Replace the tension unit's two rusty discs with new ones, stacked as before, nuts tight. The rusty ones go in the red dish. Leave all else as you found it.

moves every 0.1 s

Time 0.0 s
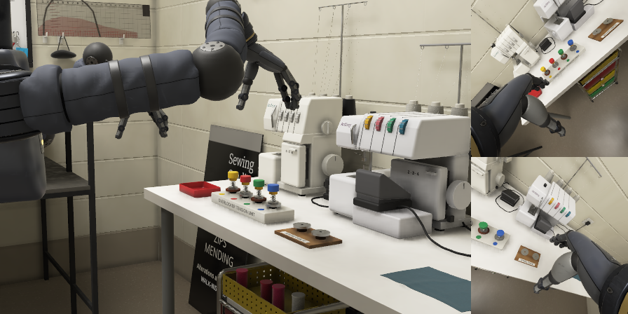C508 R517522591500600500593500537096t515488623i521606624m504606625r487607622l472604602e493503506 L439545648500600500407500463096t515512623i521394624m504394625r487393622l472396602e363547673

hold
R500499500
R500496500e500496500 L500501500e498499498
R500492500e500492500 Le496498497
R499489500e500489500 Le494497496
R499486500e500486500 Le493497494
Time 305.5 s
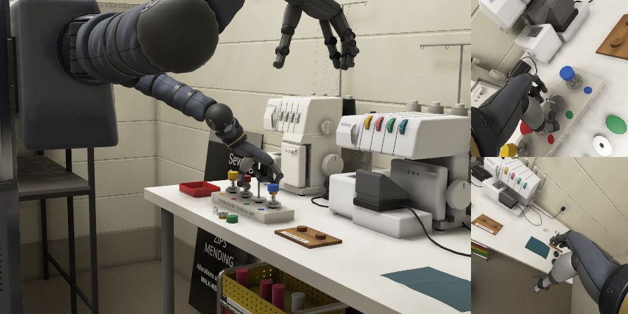C508 R532499511500600500590500544096t515488623i521606624m504606625r487607622l472604602e486491435 L515582654500600500401500487029t516483607i516423607m507456574r490460566l478460558e424506687

L496471498500501500500
L491477495500504500500l501500501
L483486490500508500500
L475494485500511500500
L469500482500514500500
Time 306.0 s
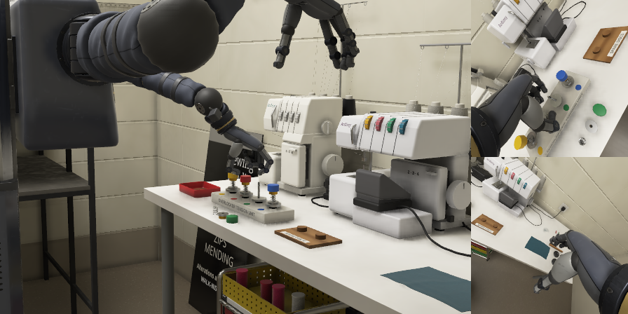C508 R532499511500600500590500544096t515488623i521606624m504606625r487607622l472604602e486491435 L506573649501600500400501500029t516483607i516423607m507456574r490460566l479461559e417501689

L466504480500516501500e479496505
L468512481500515501500e484499503
L474522485499512500500
L482530489499508500500
L490530494500504500500
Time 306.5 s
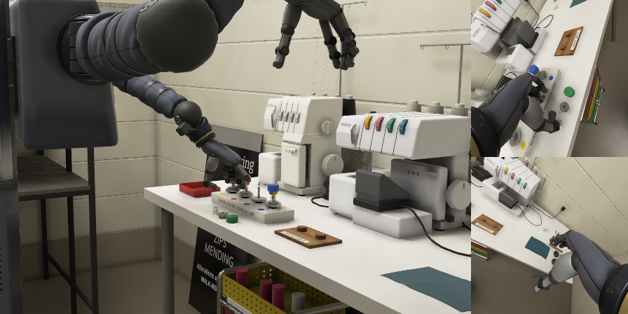C508 R532499511500600500590500544096t515488623i521606624m504606625r487607622l472604602e486491435 L493583641500600500402500522029t516483607i516423607m507456574r490460566l479461559e409503691

L495525497500502500500
L498518499
L499512500
L500506500
L500503500
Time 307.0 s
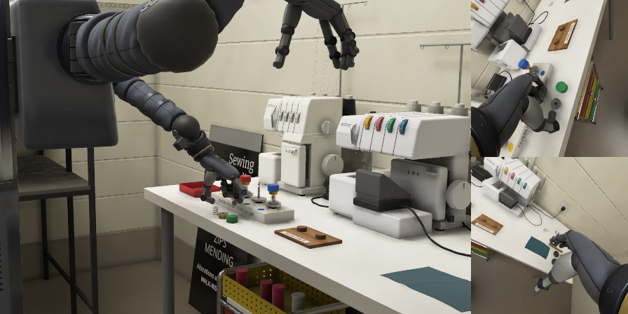C508 R532499511500600500590500544096t515488623i521606624m504606625r487607622l472604602e486491435 L492591640500600500403500523029t516483607i516423607m507456574r490460566l479461559e410508690

hold
hold
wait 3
L500503500
L500506500
L500511500
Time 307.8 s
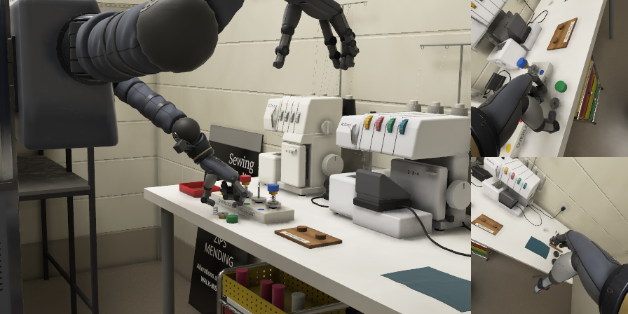C508 R532499511500600500590500544096t515488623i521606624m504606625r487607622l472604602e486491435 L492592640501600500403501523029t516483607i516423607m507456574r490460566l479461559e410509690

L501515500
L500514500
L500510500
L500506500
L500503500
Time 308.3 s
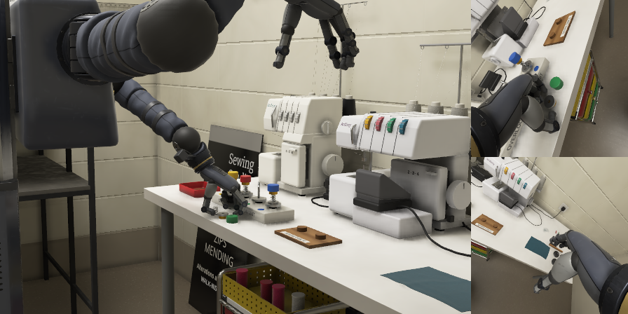C508 R532499511500600500590500544096t515488623i521606624m504606625r487607622l472604602e486491435 L492598640500600500403500523029t516483607i516423607m507456574r490460566l479461559e411512689

hold
hold
L500500500t501496500i501504500
Lt501495500i501505500
hold
Lt500497500i500505500
